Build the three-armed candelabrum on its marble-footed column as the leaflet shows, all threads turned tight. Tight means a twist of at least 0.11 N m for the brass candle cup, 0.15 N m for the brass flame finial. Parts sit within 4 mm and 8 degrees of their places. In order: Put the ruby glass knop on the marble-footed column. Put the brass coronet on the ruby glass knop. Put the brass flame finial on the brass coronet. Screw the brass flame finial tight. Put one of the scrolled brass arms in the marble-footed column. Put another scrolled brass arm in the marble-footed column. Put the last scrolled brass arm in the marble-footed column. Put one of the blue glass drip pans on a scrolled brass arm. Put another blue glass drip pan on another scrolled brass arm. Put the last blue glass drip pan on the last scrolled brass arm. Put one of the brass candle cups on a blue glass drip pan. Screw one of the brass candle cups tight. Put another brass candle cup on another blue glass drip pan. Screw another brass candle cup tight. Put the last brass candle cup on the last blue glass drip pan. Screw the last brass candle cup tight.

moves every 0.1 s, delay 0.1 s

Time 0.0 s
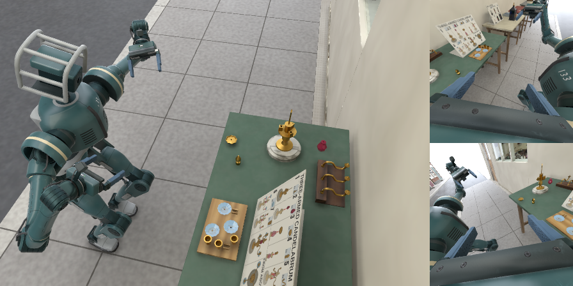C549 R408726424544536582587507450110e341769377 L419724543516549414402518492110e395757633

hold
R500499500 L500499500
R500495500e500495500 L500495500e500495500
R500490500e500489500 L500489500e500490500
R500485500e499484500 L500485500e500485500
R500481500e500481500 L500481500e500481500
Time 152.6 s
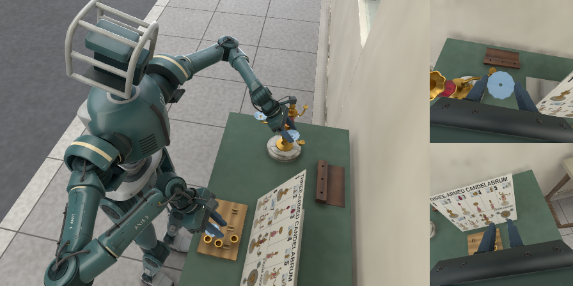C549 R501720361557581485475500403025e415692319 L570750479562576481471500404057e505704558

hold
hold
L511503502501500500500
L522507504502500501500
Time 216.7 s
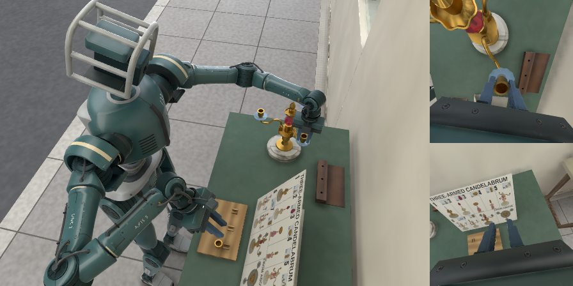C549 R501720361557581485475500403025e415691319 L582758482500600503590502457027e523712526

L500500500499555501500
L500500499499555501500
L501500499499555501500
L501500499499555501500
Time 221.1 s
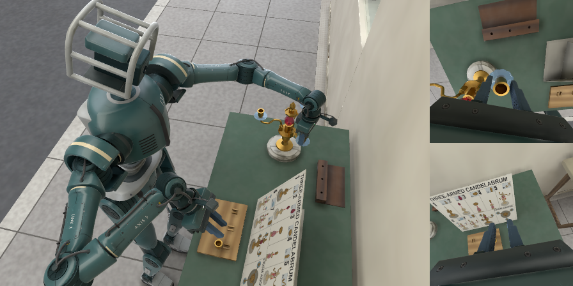C549 R501720361557581485475500403025e415691319 L582758482500600503453503412038e524709526

L500501500500445498500
L500500500501446498500
L500500500501446498500
L500500500500445498500
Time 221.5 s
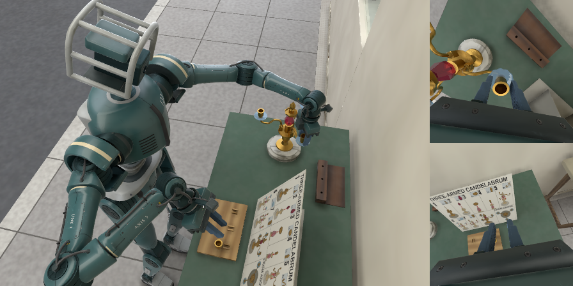C549 R501720361557581485475500403025e415691319 L582758481500600503543503410038e523711526

L500500500500445498500
L500500500500445499500
L500500500500445499500
L500500500500447498500
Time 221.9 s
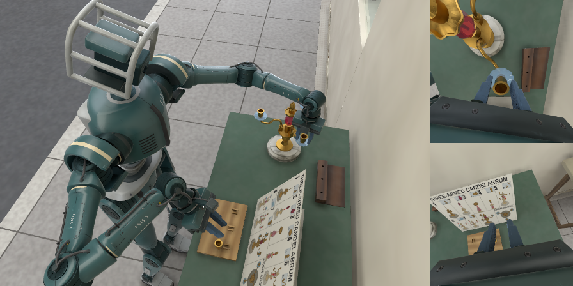C549 R501720361557581485475500403025e415691319 L582758481500600503596501472038e523713525

L500500500500453498500
L500501500500464499483
L500500499500493500500
L500500500500524501500
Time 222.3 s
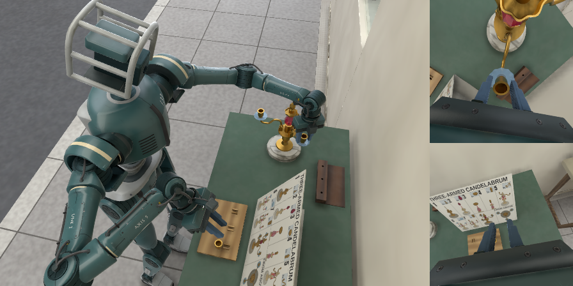C549 R501720361557581485475500403025e415691319 L582758481500600503595499531029e523714525

L500500500500543501500
L500500500500552502500
L500500500500555502500
L500500500500555501490
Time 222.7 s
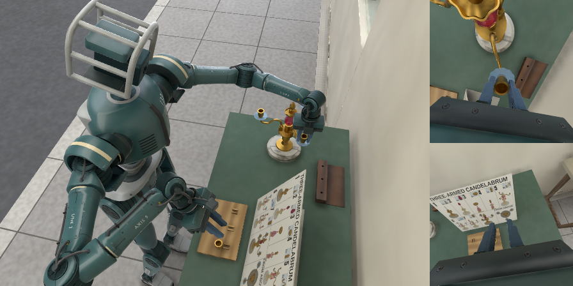C549 R501720361557581485475500403025e415691319 L582758481500600503594501466027e523712525

L500499500499555501500
L501499500499554501500
L501500499500554501500
L500500499500555502500
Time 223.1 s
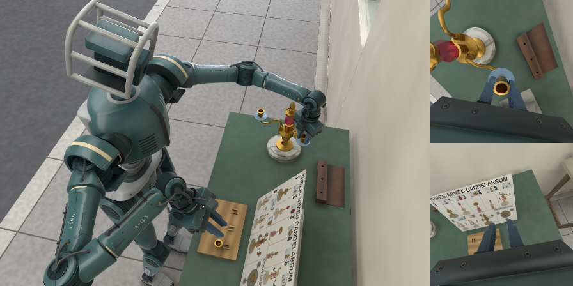C549 R501720361557581485475500403025e415691319 L582758482500600503548503412027e523711526

L500500499499555502500
L501500499498555502500
L501500499499555502500
L501500499499555501500
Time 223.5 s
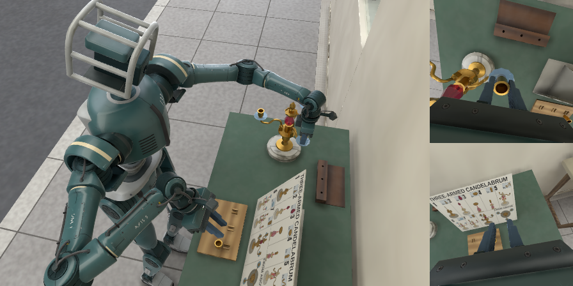C549 R501720361557581485475500403025e415691319 L582758482499600504457503410027e524709526

L501499499499555501500
L501499499499555502500
L501499498499554502500
L500500498499554501500
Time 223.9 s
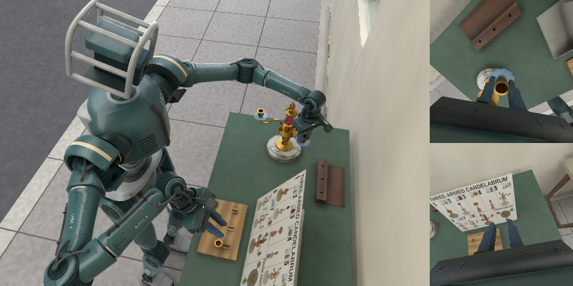C549 R501720361557581485475500403025e415691319 L582758482500600503404500471027e524708527

L501500498499555501500
L501499498499555501500
L501500498500555502500
L501500498500555502500
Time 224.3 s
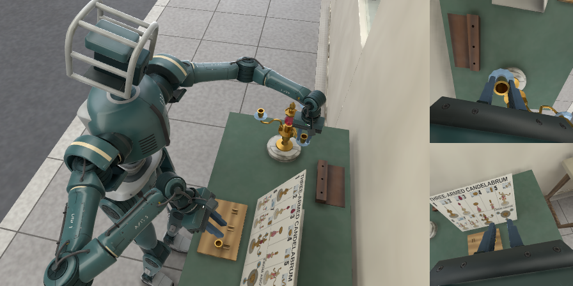C549 R501720361557581485475500403025e415691319 L582759482500600503414498551027e524707527

L500499498499555501500
L500499498499555501500
L501500498499555502500
L501500498499553502500
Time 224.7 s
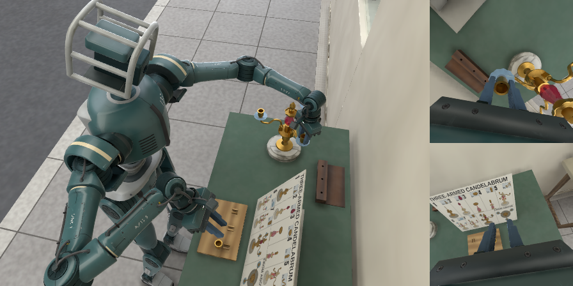C549 R501720361557581485475500403025e415691319 L582758482500600504480496598027e524706527

L500500498499548501500
L500500498499539501500
L501500498499523500500
L501500498499508500500
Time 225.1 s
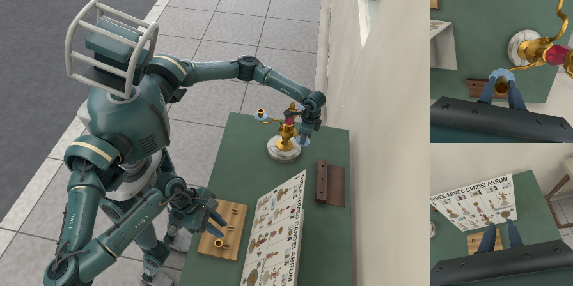C549 R501720361557581485475500403025e415691319 L582758482500600504544496590027e524705527

hold
hold
L500500499499484499511
L500500499499468498500
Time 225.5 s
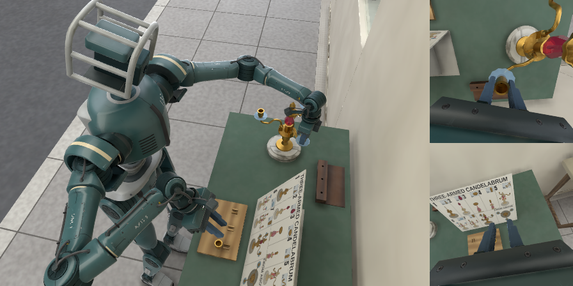C549 R501720361557581485475500403025e415691319 L582759482500600504547497588027e524705526

L500500499499457498500
L500500500499450498500
L500500501500448498500
L500500501500448498500
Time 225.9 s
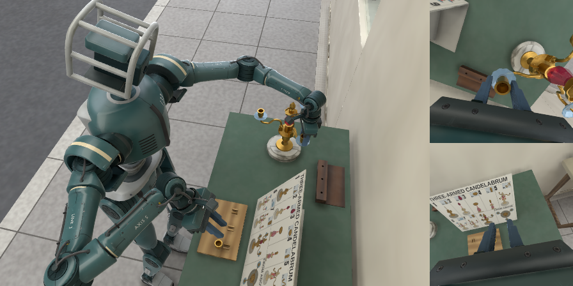C549 R501720361557581485475500403025e415691319 L582758481500600503487497599038e524706527

L500500500500448498500
L500501500500448499500
L500501500500448499500
L500500500500448498500
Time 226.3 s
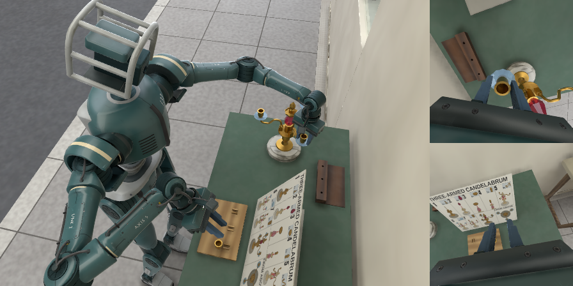C549 R501720361557581485475500403025e415691319 L582759482500600503415498552038e524707527

L499499500500448498500
L499500501501448498500
L500500500501448498500
L500500499500448498500
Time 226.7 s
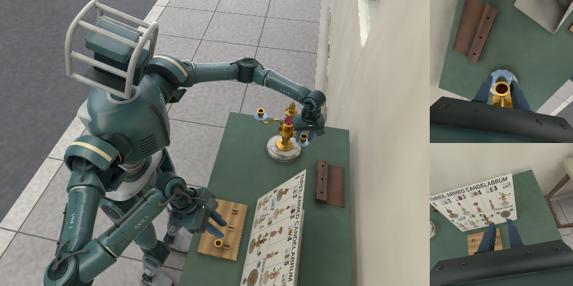C549 R501720361557581485475500403025e415691319 L582758482500600503401501486038e524708527

L500500500500448498500
L500500500500448498500
L500500500500448498500
L500501500500448498500
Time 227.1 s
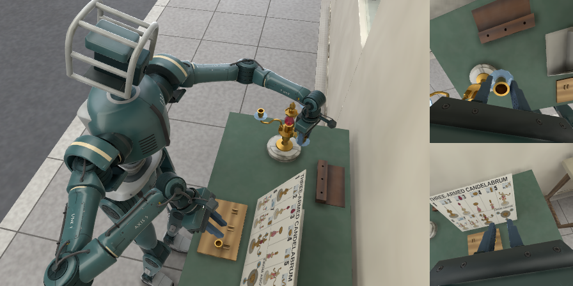C549 R501720361557581485475500403025e415691319 L582758482500600503441503419038e524709527

L500500500500448498500
L499500500500449499500
L500500500500455499500
L500500500500466499477
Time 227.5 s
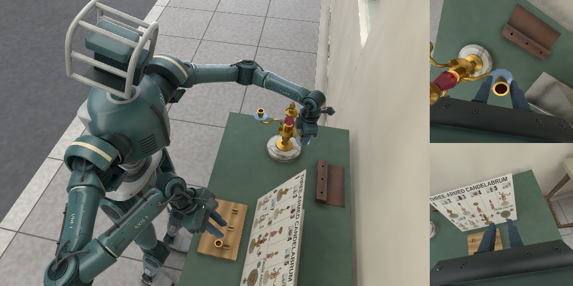C549 R501720361557581485475500403025e415691319 L582758482500600503524503403038e523711526

L500500500500494500500
L500500500500524501500
L500500500500543501500
L501500499500551501500
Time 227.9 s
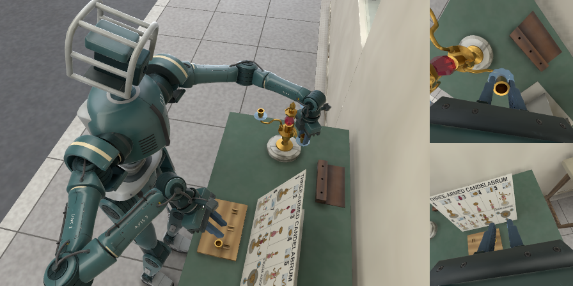C549 R501720361557581485475500403025e415691319 L582758482500600503527503404027e523711526

L501500499499554501500
L501500499499555502500
L501500499499554502500
L501500499499554502500
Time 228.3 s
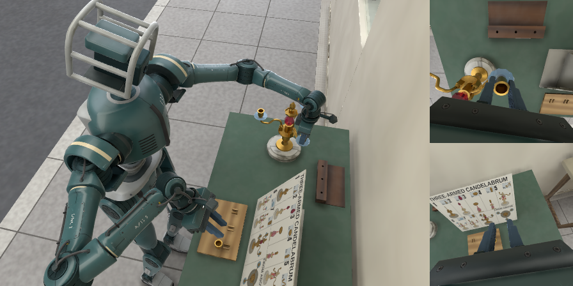C549 R501720361557581485475500403025e415691319 L582758482500600504449503414027e524709526

L501500499499554501500
L500500499499554501500
L500500499499555502500
L501500499499553502500
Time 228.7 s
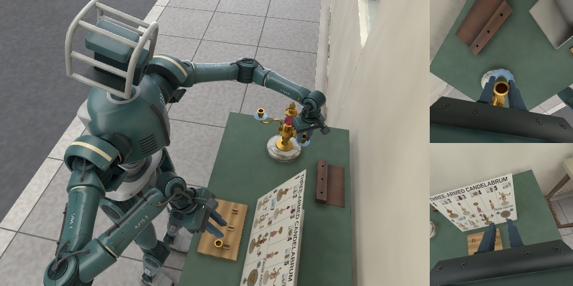C549 R501720361557581485475500403025e415691319 L582759482500600504402501479027e524708527

L501500499499543501500
L501500499500534501500
L501500499500530501500
L501500499499529501500
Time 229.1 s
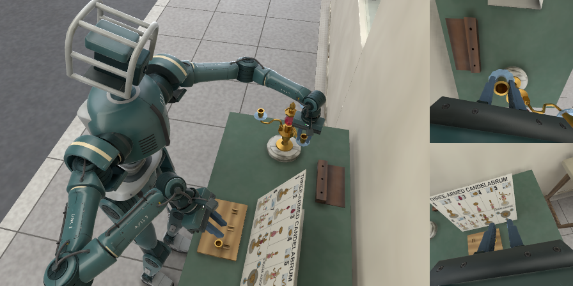C549 R501720361557581485475500403025e415691319 L582759482500600503410498544027e524707527

L500500499499529501500
L501500499500529500500
L501500499500529500500
L501500499500528500500
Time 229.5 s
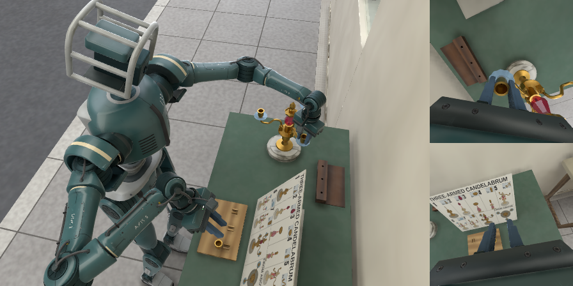C549 R500720361557581485475500403025e415691319 L582759482499600503442497581027e524706527

L500500500500499500500
hold
hold
hold
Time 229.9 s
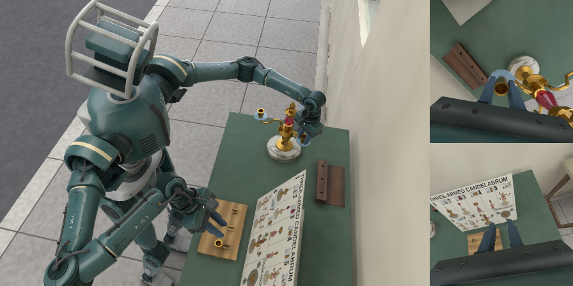C549 R501720361557581485475500403025e415691319 L582759482500600504447497584027e524706527

hold
L500500499500508501500
L500500499500517501500
L501500500499522500500
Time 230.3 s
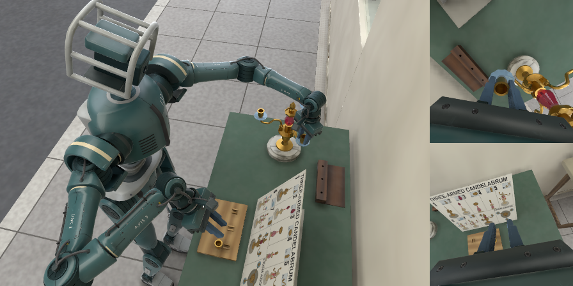C549 R500720361557581485475500403025e415691319 L582759482499600504457496590027e524706526

L501500500499521500500
L502500500500514500500
hold
hold
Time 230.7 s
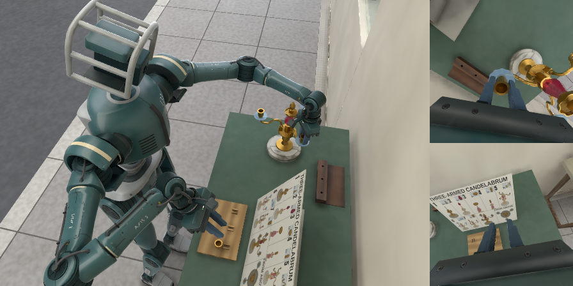C549 R500720361557581485475500403025e415691319 L582759482499600504475496597027e524706527

hold
L500500499500501500518
hold
hold
hold
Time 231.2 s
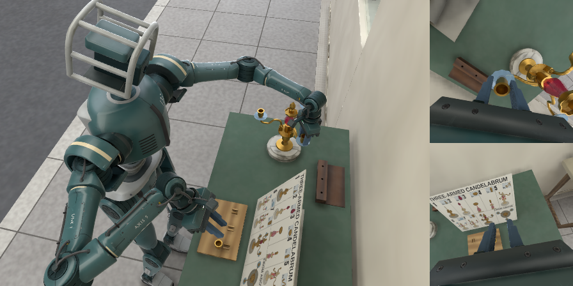C549 R501720361557581485475500403025e415691319 L582759481499600504476496597039e524706526

hold
hold
L500493500
L501479500
L494475492499499500500
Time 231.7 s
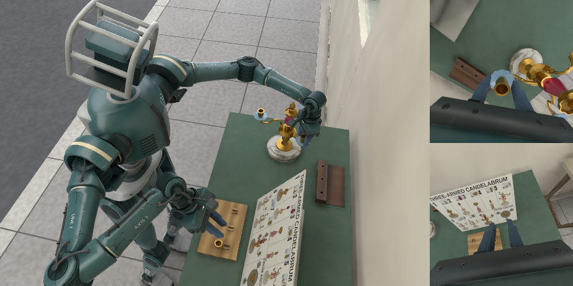C549 R501720361557581485475500403025e415691319 L582758482499600504476496597045e524705526

L481484479499498500500
L471496469500497500500
L466504464500496500500
L464509462499496500500
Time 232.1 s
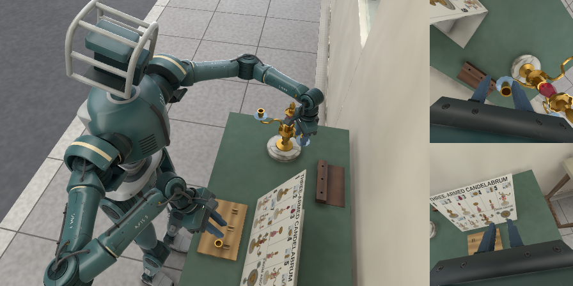C549 R501720361557581485475500403025e415691319 L575751473499600503473497596045e524703526

L464510462499497500500
L464510463499497500500
L464509462499496500500
L464510463499496500500
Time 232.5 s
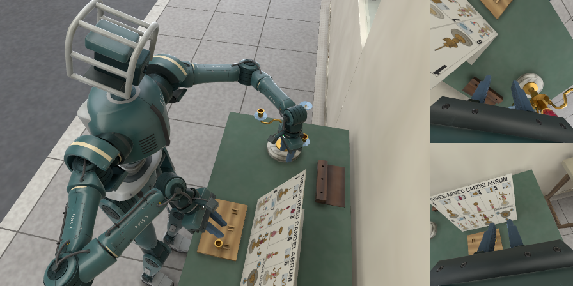C549 R501720361557581485475500403025e415691319 L557755454500600502467498595045e526708519

L464512463499497500500
L465514463499497501500
L465515463500496501500
L465517464500496500500
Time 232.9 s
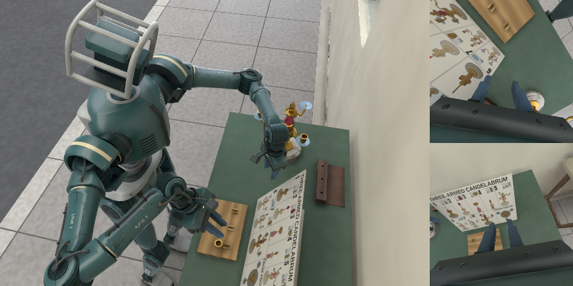C549 R501720361557581485475500403025e415691319 L544760440500600501463498593045e526711512

L466519465499497500500
L466520465499497500500
L467522465499496500500
L467523466499496500500
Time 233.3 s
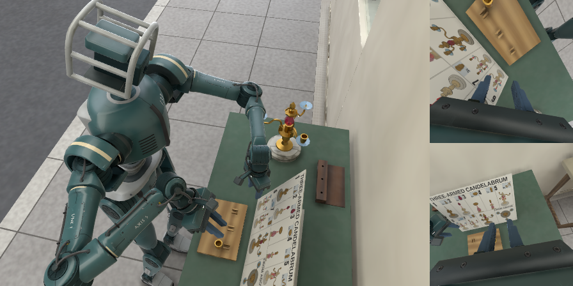C549 R501720361557581485475500403025e415691319 L529768424500600501458499591045e525717498

L467523466499496500500
L467523466499497500500
L467523467499497500500
L467523467499496500500
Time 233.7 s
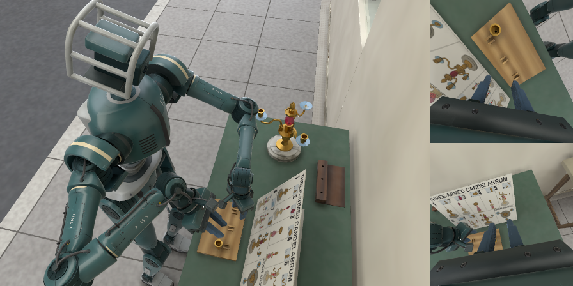C549 R501720361557581485475500403025e415691319 L513780406500600501452499588045e519725479

L467523466499496500500
L471521470499497500500
L477516476
L485510485500499500500
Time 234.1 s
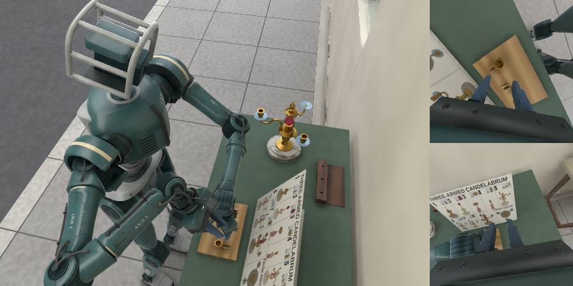C549 R501720361557581485475500403025e415691319 L501789394500600500448500585045e512729468

hold
L499501499
hold
hold
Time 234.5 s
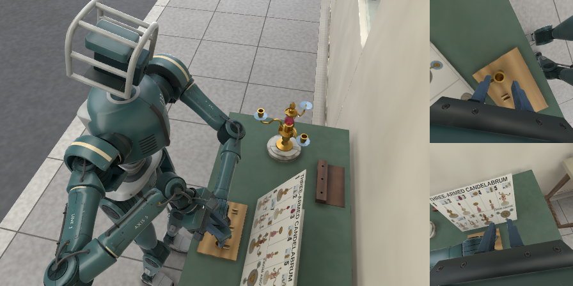C549 R501720361557581485475500403025e415691319 L498792390500600500447500585045e509730463

L502509499
L504519499500499500500
L503521500
L501518500
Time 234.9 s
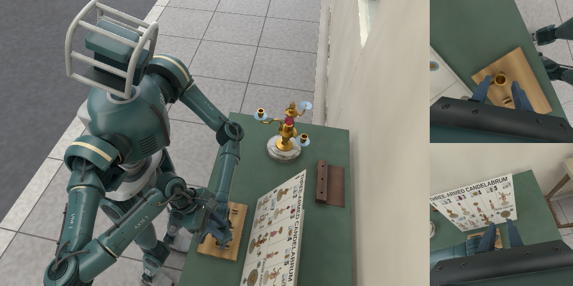C549 R501720361557581485475500403025e415691319 L499798390500600500446500584045e507732463

L500516499
L501515499
L500509500
hold
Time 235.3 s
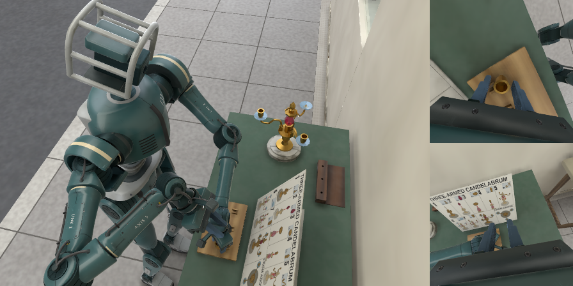C549 R501720361557581485475500403025e415691319 L499804389500600500446500584045e505734462

hold
L501500500499500500474
hold
hold
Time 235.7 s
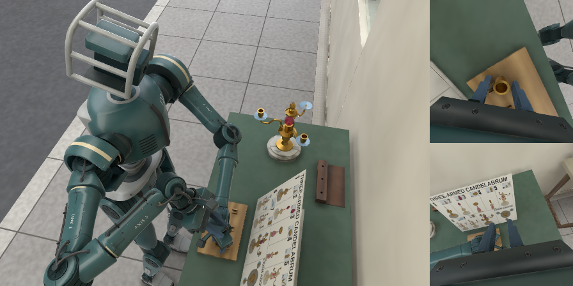C549 R501720361557581485475500403025e415691319 L499804389500600499446501584035e505734463

hold
hold
hold
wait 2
L500484501500499500500
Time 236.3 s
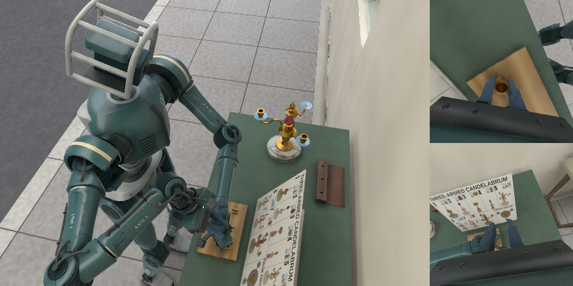C549 R501720361557581485475500403025e415691319 L499804389500600499446501584027e505734463

L502468503500497500500e510491505
L509464511501489499500e515490513
L516467521501480500500e519492521
L521473528501475500500e519495529
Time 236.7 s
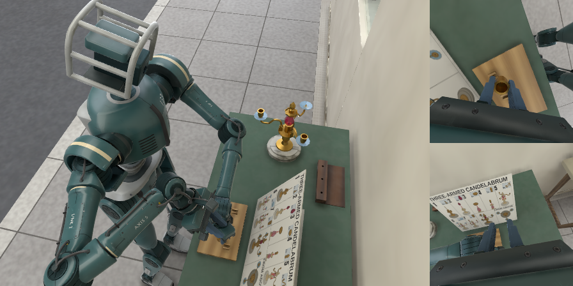C549 R500720361557581485475500403025e415691319 L501791393501600499437501577027e509731466

L523479531501472500500
L522483532501471500500
L522483532500471500500
L523483532500471500500
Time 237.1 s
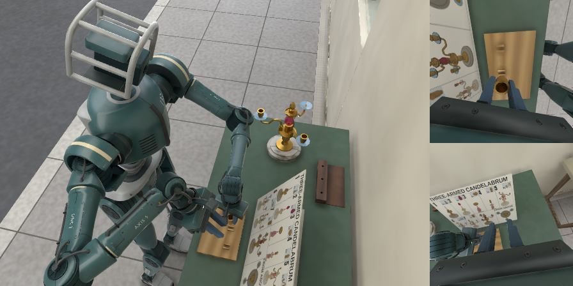C549 R501720361557581485475500403025e415691319 L510782407501600500410501544027e517729479

L523483532501471500500
L523483532501471500500
L523483531501471500500
L523483531501471500500
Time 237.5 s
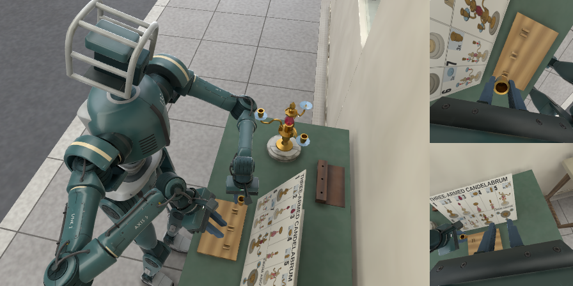C549 R501720361557581485475500403025e415691319 L521773423501600500400501495027e521727497

L522483532500471500500
L522483532500471499500
L523483532501471499500e504487528
L523483532501471500500e504483528
